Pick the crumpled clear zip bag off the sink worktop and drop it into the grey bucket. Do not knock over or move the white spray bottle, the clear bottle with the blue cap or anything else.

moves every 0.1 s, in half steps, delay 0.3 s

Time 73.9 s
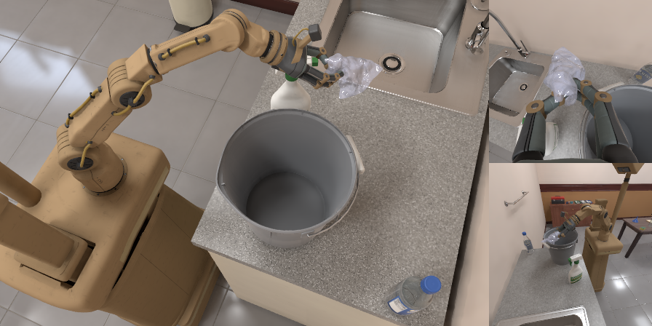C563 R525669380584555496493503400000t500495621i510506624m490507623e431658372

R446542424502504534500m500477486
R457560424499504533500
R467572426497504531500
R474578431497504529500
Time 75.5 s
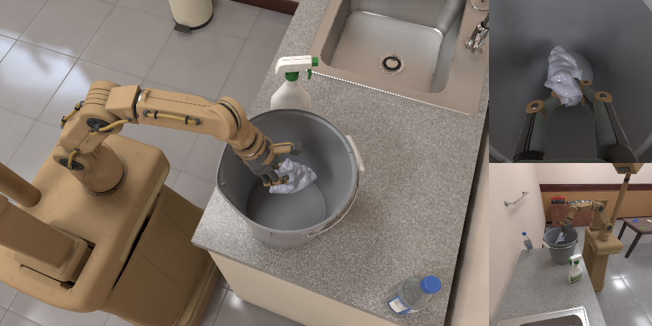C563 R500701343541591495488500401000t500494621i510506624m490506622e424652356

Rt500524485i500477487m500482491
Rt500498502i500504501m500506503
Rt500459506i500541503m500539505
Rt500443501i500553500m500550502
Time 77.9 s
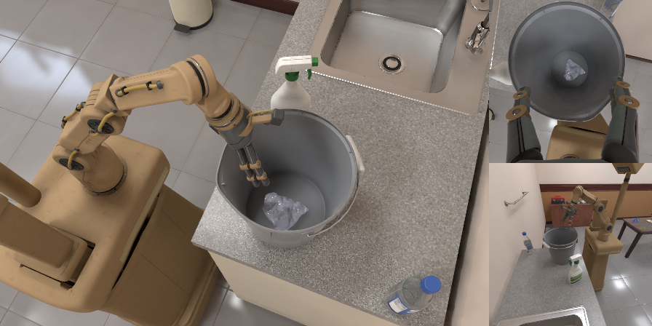C563 R492674343542591495488500401106t500436622i510563623m490563623e425652355

hold
hold
hold
hold
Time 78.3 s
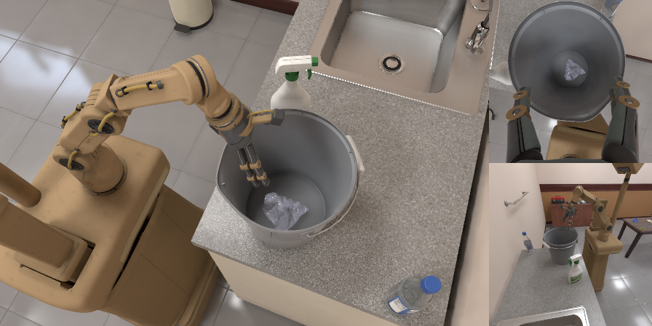C563 R492674343541591495488500401106t500436622i510563623m490563623e425652355

hold
hold
hold
hold
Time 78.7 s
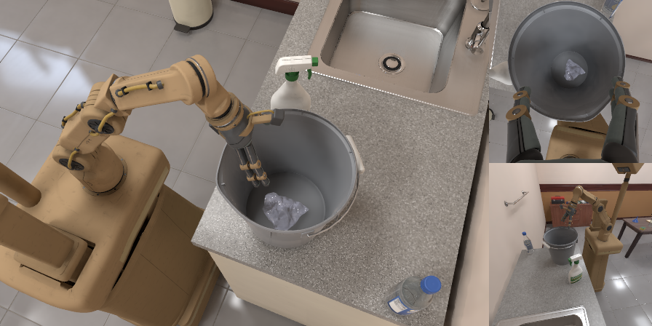C563 R492674343541591495488500401106t500436622i510563623m490563623e425652355

done
